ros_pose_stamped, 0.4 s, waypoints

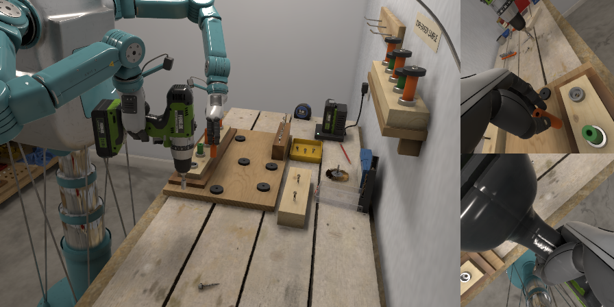R 346 -183 256, -8 73 -68, 7 -67 -74, 0, tips 15 58 109, 21 44 88, 5 37 78. L 442 74 134, 0 1 -100, -30 96 0, 11, tips 15 -34 124, 22 -59 125, 4 -61 125. Base. Camera 748 -1034 648, -20 88 -44, 97 24 3
right_pose: {position: {x: 0.3461, y: -0.1825, z: 0.2564}, orientation: {x: -0.914, y: -0.050, z: 0.024, w: 0.402}}
right_gripper: {position: 0.0000}
right_thumb: {thumb_x: 0.0145, thumb_y: 0.0585, thumb_z: 0.1088}
right_index: {index_x: 0.0209, index_y: 0.0443, index_z: 0.0880}
right_middle: {middle_x: 0.0049, middle_y: 0.0371, middle_z: 0.0784}
left_pose: {position: {x: 0.4421, y: 0.0735, z: 0.1341}, orientation: {x: -0.150, y: 0.989, z: 0.003, w: 0.002}}
left_gripper: {position: 0.0113}
left_thumb: {thumb_x: 0.0153, thumb_y: -0.0340, thumb_z: 0.1237}
left_index: {index_x: 0.0216, index_y: -0.0593, index_z: 0.1247}
left_middle: {middle_x: 0.0035, middle_y: -0.0613, middle_z: 0.1250}
base: {forward: 0.0000, left: 0.0000, turn_left: 0.000}

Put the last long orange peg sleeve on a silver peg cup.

right_pose: {position: {x: 0.3456, y: -0.1834, z: 0.2610}, orientation: {x: -0.918, y: -0.054, z: 0.015, w: 0.393}}
right_thumb: {thumb_x: 0.0203, thumb_y: 0.0899, thumb_z: 0.0805}
right_index: {index_x: 0.0191, index_y: 0.0326, index_z: 0.0748}
right_middle: {middle_x: 0.0057, middle_y: 0.0349, middle_z: 0.0687}
left_pose: {position: {x: 0.3933, y: 0.0288, z: 0.1441}, orientation: {x: -0.137, y: 0.991, z: 0.000, w: -0.001}}
left_gripper: {position: 0.0000}
left_thumb: {thumb_x: 0.0162, thumb_y: -0.0468, thumb_z: 0.1195}
left_index: {index_x: 0.0209, index_y: -0.0510, index_z: 0.1219}
left_middle: {middle_x: 0.0039, middle_y: -0.0556, middle_z: 0.1230}
base: {forward: 0.0001, left: 0.0005, turn_left: 0.000}
